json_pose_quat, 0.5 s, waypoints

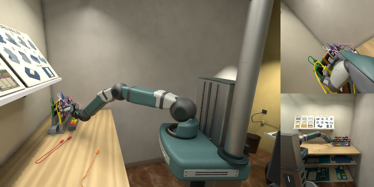R 823 -405 168, 99 12 -4, 12 -99 7, 0, tips 20 38 105, 18 58 107, 6 45 63. Base. Camera 274 574 501, -4 -98 -20, -100 4 3
{"arm": {"position": [0.823, -0.405, 0.168], "rotation": [0.015, -0.718, -0.068, -0.692], "gripper": 0.000, "thumb": [0.020, 0.038, 0.105], "index": [0.018, 0.058, 0.107], "middle": [0.006, 0.045, 0.063]}, "base": [0.000, 0.000, 0.000]}

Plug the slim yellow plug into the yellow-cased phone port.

{"arm": {"position": [0.824, -0.404, 0.166], "rotation": [0.017, -0.721, -0.066, -0.690], "gripper": 0.001, "thumb": [0.020, 0.055, 0.094], "index": [0.022, 0.040, 0.095]}}
